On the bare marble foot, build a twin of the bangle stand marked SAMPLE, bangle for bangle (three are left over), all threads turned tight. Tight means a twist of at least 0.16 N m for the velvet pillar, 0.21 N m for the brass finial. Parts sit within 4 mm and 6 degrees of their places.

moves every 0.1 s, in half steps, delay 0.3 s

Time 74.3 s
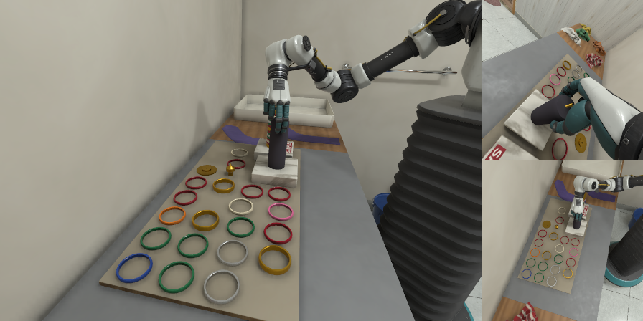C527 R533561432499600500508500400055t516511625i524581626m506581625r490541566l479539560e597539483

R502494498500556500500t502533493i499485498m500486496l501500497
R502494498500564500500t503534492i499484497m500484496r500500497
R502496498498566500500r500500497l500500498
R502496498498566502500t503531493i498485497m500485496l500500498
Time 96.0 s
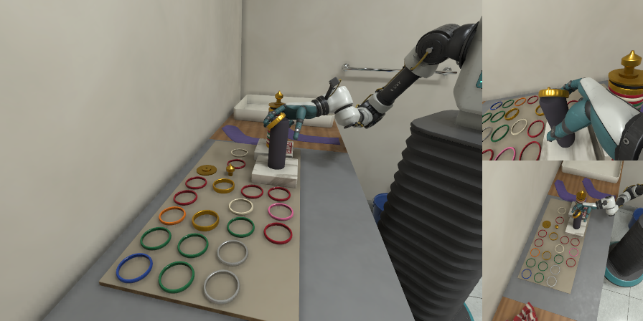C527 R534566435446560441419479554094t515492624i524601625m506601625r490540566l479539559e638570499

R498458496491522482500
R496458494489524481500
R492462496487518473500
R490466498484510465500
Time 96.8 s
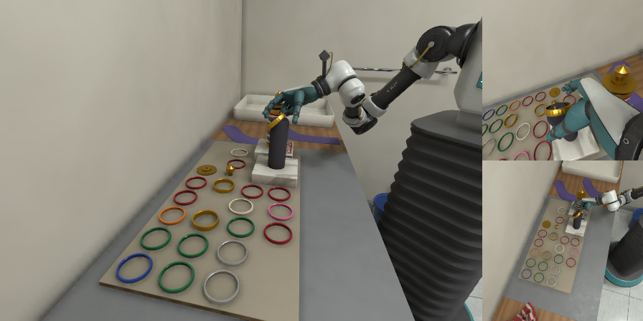C527 R533554435451566443428506569094t515492624i523601625m506601625r490540566l479539559e624572487

R478494499480500459500t500505500i500495500m500495500
R478498499480500459500
R480502499480500459500t500505501i500498500m500497500r500500499
R482504501480498459500t500501500i501500500m500499500r500501500
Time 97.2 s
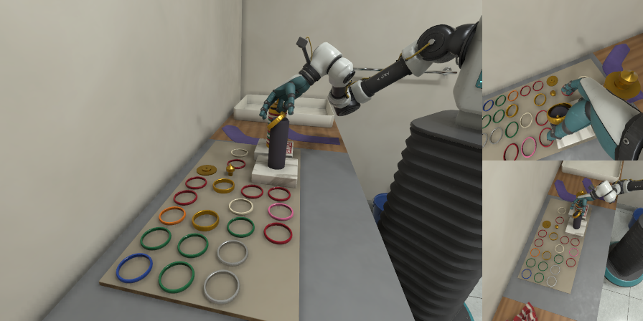C527 R529552436471569434434536566088t515495625i523597625m506598625r490540566l479539559e608553500

R488504499487498471500
Ri500501500m500501500
hold
R504496498500500500500
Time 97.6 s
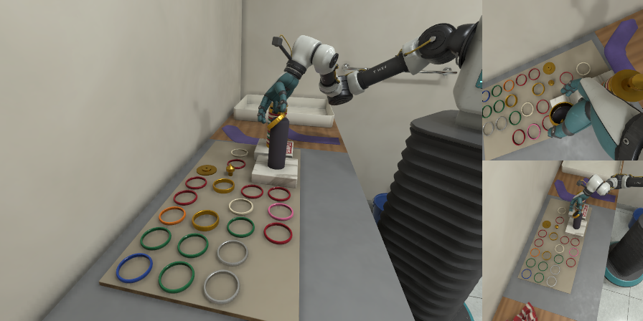C527 R526554435487566426445558561082t515498625i524596625m506596625r490540566l479539559e602547501

hold
hold
hold
hold
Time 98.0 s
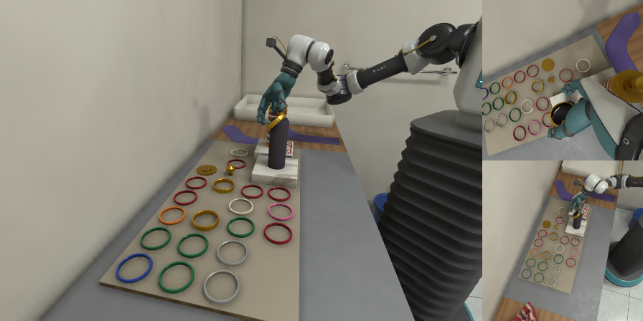C527 R526554435490565425447560560084t515498624i523597625m506596625r490541566l479539559e601546501

hold
R502498500
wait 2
R502496500
hold
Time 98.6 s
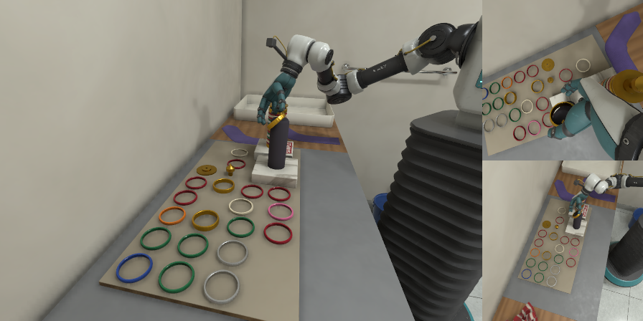C527 R526554436490565425447560560084t515498624i523597625m506596625r490541566l479539559e601546501

hold
R506502496t500502500i500499500m500499500
R512508491t500505500i500497500m500497500r500500498l500500498
R513510489t500502500i500499500m500499500r500499500l500500501
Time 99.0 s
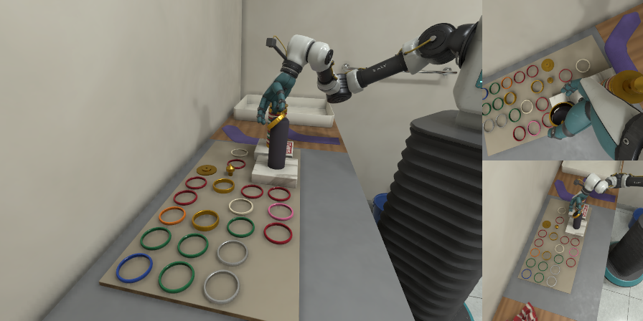C527 R526554436490565425447560560084t515498624i523597625m506596625r490541566l479539559e601545502

R514510491t500505500i500497500m500496500r500500498l500500499
R510504494t500499500i500499500m500499500r500500501l500500501
hold
hold
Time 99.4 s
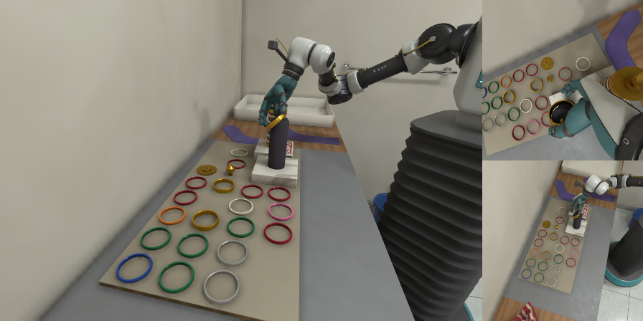C527 R527556435490565425447560560079t515501625i523595625m506595625r490540565l479539559e602546502

hold
Rt500504500i500495500m500495500
hold
Rt500504500i500495500m500495500
Rt500504500i500495500m500495500
Rt500504500
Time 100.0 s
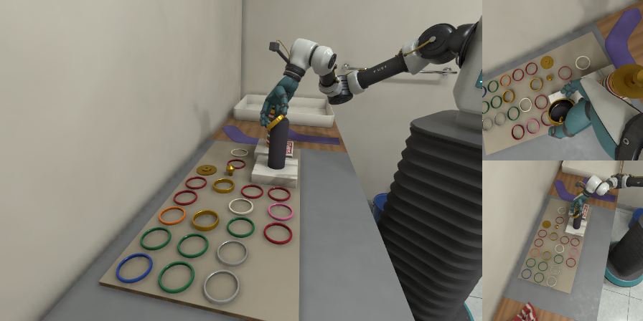C527 R528556434490565425447560560074t515502625i523591625m506591625r490540566l479539559e603547502

Rt500504500m500497500
Rt500501500m500499500
Rt500504500i500499500m500498500r500500498l500500498
Rr500500497l501500497
Rt500505500i500497500m500496500
Rm500495500r500500497l501501497
